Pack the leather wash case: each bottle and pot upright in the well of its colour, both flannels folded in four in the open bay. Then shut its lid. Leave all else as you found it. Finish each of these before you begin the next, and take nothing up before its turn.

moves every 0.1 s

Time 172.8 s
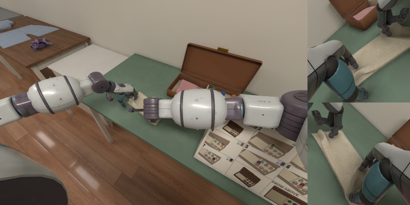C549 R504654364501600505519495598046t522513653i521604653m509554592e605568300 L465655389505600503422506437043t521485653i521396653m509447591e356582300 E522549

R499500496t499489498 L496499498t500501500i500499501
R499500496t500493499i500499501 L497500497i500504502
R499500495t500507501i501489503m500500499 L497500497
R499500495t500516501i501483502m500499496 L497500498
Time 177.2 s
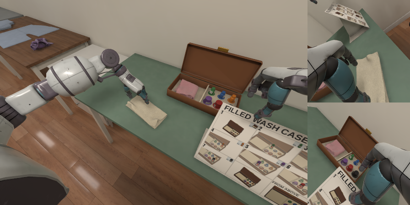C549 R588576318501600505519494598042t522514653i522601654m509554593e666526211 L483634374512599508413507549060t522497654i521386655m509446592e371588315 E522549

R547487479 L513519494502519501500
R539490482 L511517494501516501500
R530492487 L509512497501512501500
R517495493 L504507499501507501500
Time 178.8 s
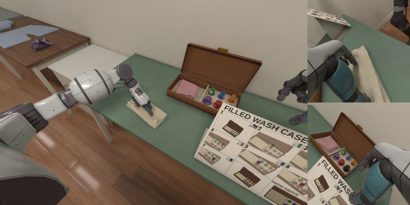C549 R603572311501600505519495598042t522514653i522601654m509554593e666529188 L490655373514599507426505567063t521499653i521385655m509446592e383600318 E522549

Lt500497500i500502500
L500503500t501493501i501507501m500500497
Lt501489501i501511501m500501496
L500500500500500500500i501508500m500500496
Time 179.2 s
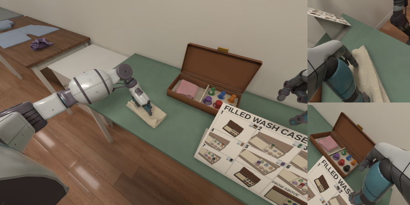C549 R603572311501600505519495598042t522514653i522601654m509554593e666529188 L489655373513599508426504567054t521495654i522394656m509446589e382599318 E522549

Lm500500496
L501501500t501492500i500504500m500500496
Lt501492499i500505500m500500496
Lt501492499i500506499m500500496
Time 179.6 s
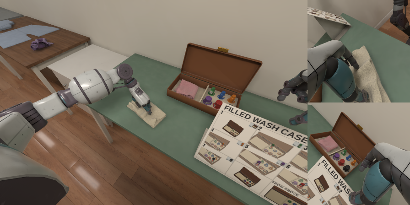C549 R603572311501600505519495598042t522514653i522601654m509554593e666529188 L490655373513599508426504567043t521486654i522399655m509446584e382599318 E522549

Lt501491499i500507499m500500496
L500500500500500500500t501490499i500509499m500500496
Lt500490499i500509499m500499497
Lt500491499i500508499
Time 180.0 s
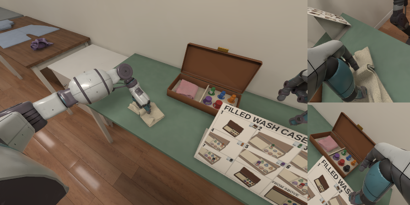C549 R603572311501600505519495598042t522514653i522601654m509554593e666529188 L490655373512599508426504567027t521475652i522410654m509445579e382599318 E522549

Lt500492499i500507499m500499499
Lt501493500i501506500
Lt501500501i500499501m500500501
Lt500516502i499484502m500501507
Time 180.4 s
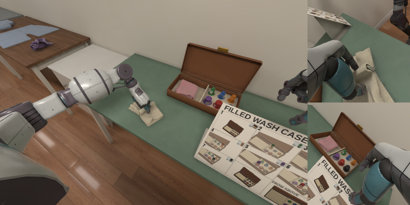C549 R603572311501600505519495598042t522514653i522601654m509554593e666529188 L490654373513599508426504567021t522470653i523413654m509445580e382599318 E522549

Lt500529501i499471501m500499509
Lt500529500i499473500m500500511
Lt500523498
Lt501515498m500501504
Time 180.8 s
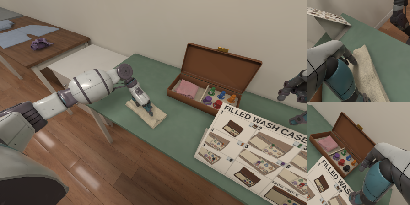C549 R603572311501600505519495598042t522514653i522601654m509554593e666529188 L490654373513599508426504567068t521503653i521383655m509445592e382599318 E522549

hold
Lm500500501
Lt500501500i500499500
Lt500491502i501504501m500500499
Lt500484502i501510501m500501496
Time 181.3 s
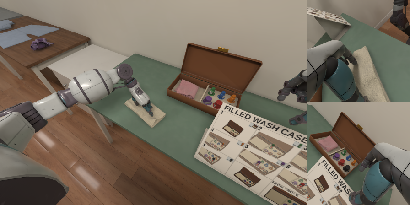C549 R603572311501600505519495598042t522514653i522601654m509554593e666529188 L490654373513599508426504567074t522508652i521382655m509445593e382599318 E522549

Lt500480502i501514501
Lm500500496
Lt500493500i500504500m500500496
L500502500499500499500t501490499i500508499m500500496
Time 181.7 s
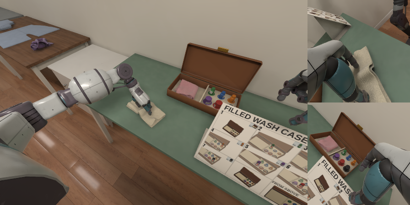C549 R603572311501600505519495598042t522514653i522601654m509554593e666529188 L490654373512599508426504567048t521489654i522396656m509446587e382599318 E522549

L500503501498500499500t501483498i501516498m500500496
Lt501480497i501519497m500500496
L501503500t502476496i502521496m500500496
Lt502479496i502518496m500500497
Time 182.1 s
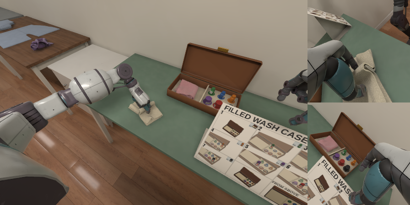C549 R603572311501600505519495598042t522514653i522601654m509554593e666529188 L489655373513599507426505567021t521471652i523414653m509446583e383599318 E522549

L501503500t501484497i501514497m500499497
Lt501489498i501510498
L500503500t500491498i501509498m500498499
Lt500489498i501510498
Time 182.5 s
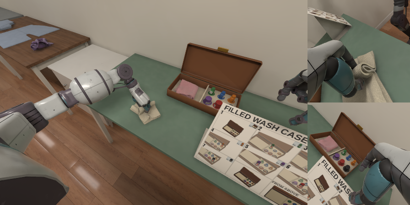C549 R603572311501600505519495598042t522514653i522601654m509554593e666529188 L490656373513599507426505567000t523456650i524427652m509444579e383599318 E522549

L500503500t501489497i502511497
Lt501488497i502513497
L500504500t501487496
Lt501486496i502514496
Lt501485496i503515495
hold
Lt501484495
Li502516494
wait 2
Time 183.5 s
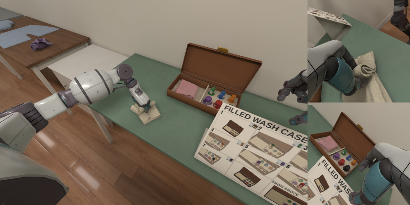C549 R603572311501600505519495598042t522514653i522601654m509554593e666529188 L490655373513599507426505567000t523455651i524428653m509444579e383599318 E522549

L500491500
L501479500
L501462501
L501450500t501484495
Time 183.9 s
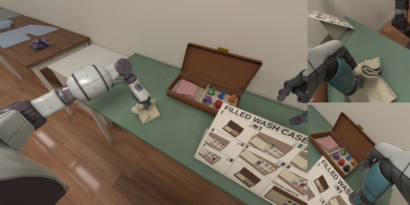C549 R603572311501600505519495598042t522514653i522601654m509554593e666529188 L490645373513599507426505567000t522455651i524428653m509444579e382597319 E522549

L500442502
L503443505
L509450517i503517494
L516460531499498500500e525490526
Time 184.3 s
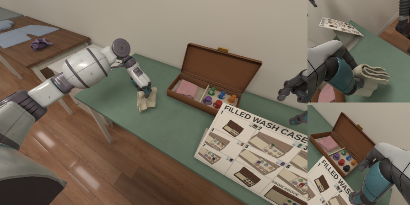C549 R603572311501600505519495598042t522514653i522601654m509554593e666529188 L492623377513599507426505567000t522455652i524428653m509444579e383591325 E522549

L523476543499497500500t501484494e536494529
L527489550500496500500e542497529
L529497552500497500500
L528500552501496500500
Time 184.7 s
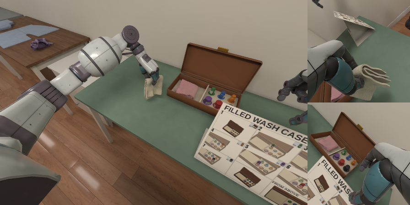C549 R603572311501600505519495598042t522514653i522601654m509554593e666529188 L501618394513599506423506564000t522455652i525428653m509444579e400589336 E522549

L528500552501496500500
L528500552502496500500
L528500553502496501500
L528500553502496501500
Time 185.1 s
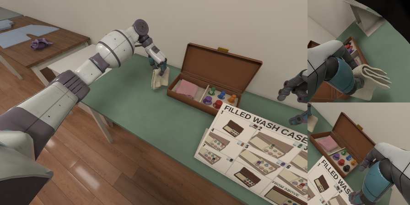C549 R603572311501600505519495598042t522514653i522601654m509554593e666529188 L514618418513599507420506559000t522455652i525428653m509444579e421586346 E522549

L528500552501496500500e555475522
L527501549502496500500e555471519
L521500540e548473514
L515500528502498501500i503517494e537479509
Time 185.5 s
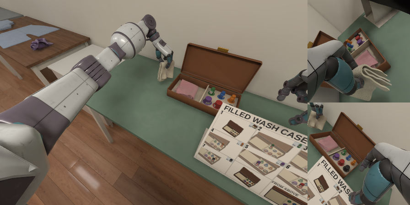C549 R603572311501600505519495598042t522514653i522601654m509554593e666529188 L524618436513599507418507556000t522455652i525428653m509444579e444575353 E522549

L507501515
L503501506t502483494
hold
hold
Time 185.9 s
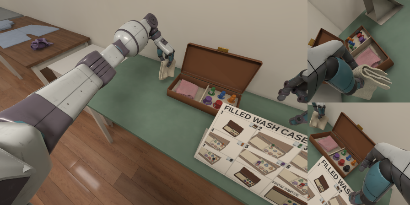C549 R603572311501600505519495598042t522514653i522601654m509554593e666529188 L525618438512599508417506555000t522455652i525428653m509444579e449571355 E522549

Li502518493
L500501500501500500500i502518494
hold
Lt502482494
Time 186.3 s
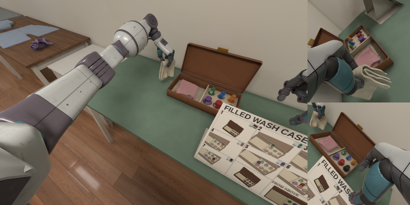C549 R603572311501600505519495598042t522514653i522601654m509554593e666529188 L525618438512599509417505555000t522456652i524429654m509444579e448572355 E522549

Lt502481494i503518493
hold
hold
Lt502480493
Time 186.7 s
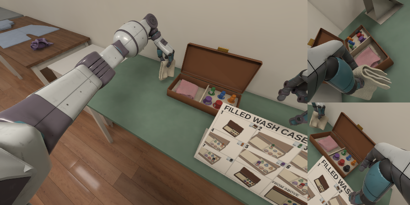C549 R603572311501600505519495598042t522514653i522601654m509554593e666529188 L525618438512599509417505555000t522455652i524429654m509444579e448572355 E522549

Li503519493
hold
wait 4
L507491496
L514483491
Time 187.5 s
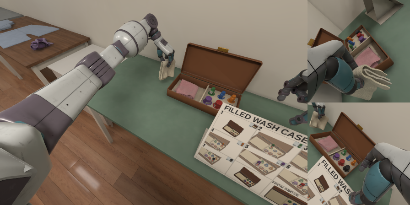C549 R603572311501600505519495598042t522514653i522601654m509554593e666529188 L526618438512599509417505555000t522455652i524429654m509444579e448572354 E522549

L526477483
L534480477
L543487472
L547495470e511509497
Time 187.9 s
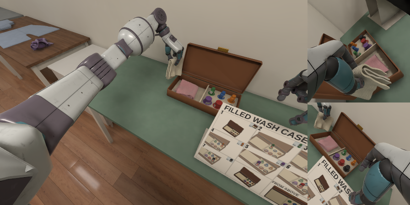C549 R603572311501600505519495598042t522514653i522601654m509554593e666529188 L539610429512599509417505555000t522455652i524429654m509444579e450574354 E522549

L550500468e514509497
L550501468
L549500468
L549501468
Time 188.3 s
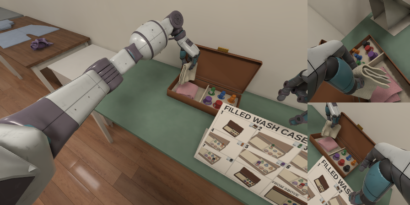C549 R603572311501600505519495598042t522514653i522601654m509554593e666529188 L559610416512599509417505555000t522455652i524429654m509444579e457577352 E522549

L547503469
L543509471
L532519479e515510494
L521528486e510512494
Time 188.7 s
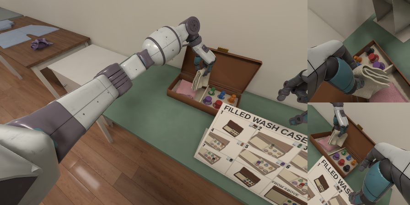C549 R603572311501600505519495598042t522514653i522601654m509554593e666529188 L574612406512599509417505555000t522455652i524429654m509444579e465581350 E522549

L507531496499500499500e503513494
L496530503
L482521513499499498500
L472513518499500497500
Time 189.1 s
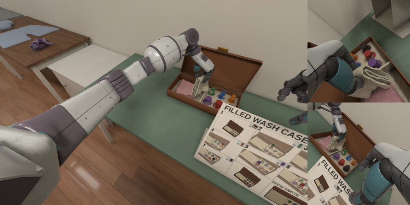C549 R603572311501600505519495598042t522514653i522601654m509554593e666529188 L575625405513599508417506555000t522455652i524429654m509444579e465586348 E522549

L468510520499500497500
L470514518498500497500
L474518517498500497500
L477520516498500497500
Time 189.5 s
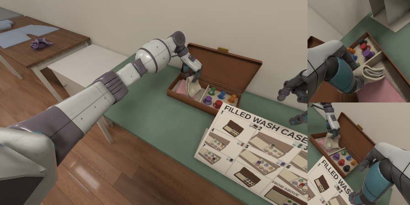C549 R603572311501600505519495598042t522514653i522601654m509554593e666529188 L565629412517598506417511555000t522455652i524429654m509444579e460588348 E522549

L481520514498500497500
L483521511498500498500
L486521509498500497500
L488521507499500497500
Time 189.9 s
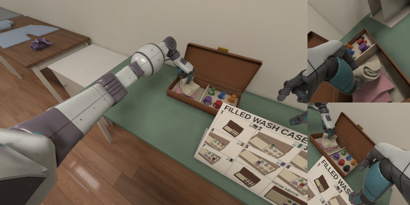C549 R603572311501600505519495598042t522514653i522601654m509554593e666529188 L557638418522598502418517555000t521455652i524429654m509444579e459590347 E522549

L489521507499500498500
L491518506499500498500
L495510504
hold
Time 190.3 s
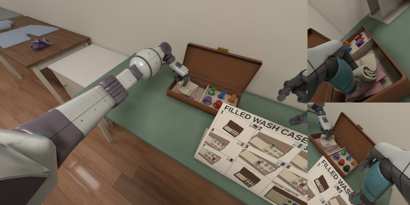C549 R603572311501600505519495598042t522514653i522601654m509554593e666529188 L553645420525597500419521554000t521455652i524429654m509444579e460591346 E522549

L500500500
hold
hold
Lt502483494i503516494m500501501
Lt501497498i501503498m500502505
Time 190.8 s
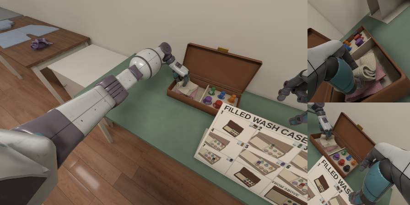C549 R603572311501600505519495598042t522514653i522601654m509554593e666529188 L553645420525597501418520554000t521455652i524428654m509444580e460591346 E522549

Lt500513500i498488500m500503507
Lt500518501i498483501m500501511
Lt500518501i497482501
Lt500509501i499491500m500499505
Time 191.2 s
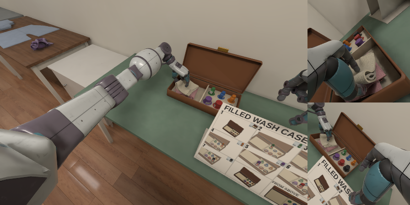C549 R603572311501600505519495598042t522514653i522601654m509554593e666529188 L553645420525597501418520554025t521473653i522410655m509446591e459591346 E522549

Lt500502500i500498500m500499502
Li500501500
hold
Li500501500
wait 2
L500489500i500499500e495495503
L500476500e492491505
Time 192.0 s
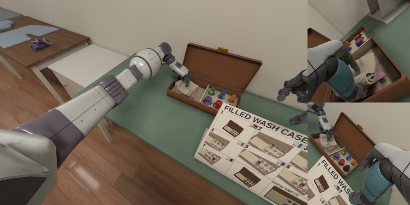C549 R603572311501600505519495598042t522514653i522601654m509554593e666529188 L553645420525597501418520554026t521474653i522410655m509446592e459591346 E522549

L500459501
L501452500499499499500
L505451501499495499500
L510457502498490498500
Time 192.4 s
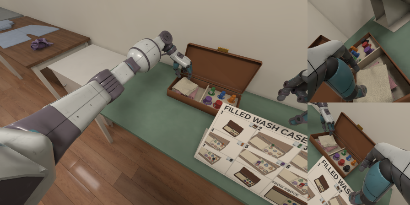C549 R603572311501600505519495598042t522514653i522601654m509554593e666529188 L553629420525597501418521553026t521474653i522409655m509445592e455586349 E522549

L513464503498486498500
L514469503498482498500
L516470504499481497500e485502500
L517470504499480496500
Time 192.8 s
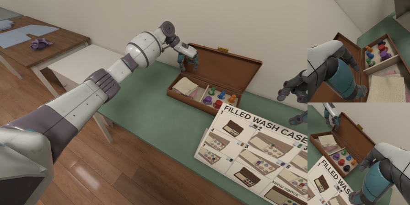C549 R603572311501600505519495598042t522514653i522601654m509554593e666529188 L559615421526596504409523534026t521474653i522409655m509445592e451586349 E522549

L517471504499480496500
L518472503499480497500
L519472503499480497500
L519473504499481497500
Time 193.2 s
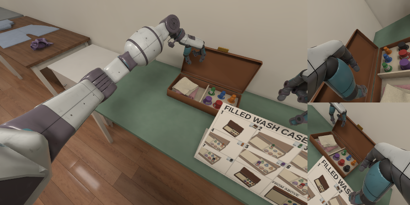C549 R603572311501600505519495598042t522514653i522601654m509554593e666529188 L567601423528596510404527504026t521474653i522409655m509445592e448586349 E522549

L518476504499481497500
L518477504499480497500
L518479503499480497500
L519480503499480497500
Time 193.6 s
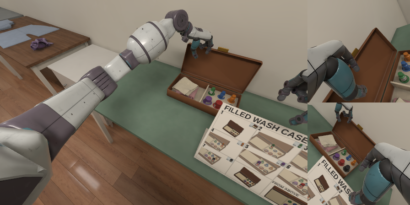C549 R603572311501600505519495598042t522514653i522601654m509554593e666529188 L573593425527595515407530481026t521474653i522409655m509445592e449584350 E522549

L522482504499480497500
L525482505500480497500
L529482507500480498500
L532485507499480498500e532490501
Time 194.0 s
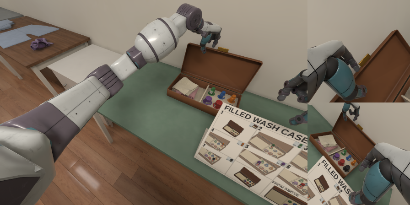C549 R603572311501600505519495598042t522514653i522601654m509554593e666529188 L584584427526594521418533453026t521474653i522409655m509445592e457582351 E522549

L534490508499480498500
L534495508500480498500
L534499508500481498500
L532500507500482498500
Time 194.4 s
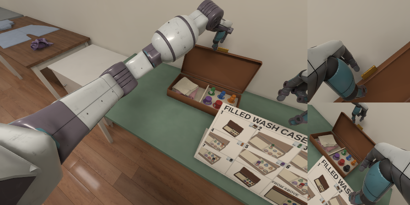C549 R603572311501600505519495598042t522514653i522601654m509554593e666529188 L597581431523594525435534432026t521474653i522409655m509445592e472579350 E522549

L526500506500485499500
L519499504500488500500
L509500503
L503501501
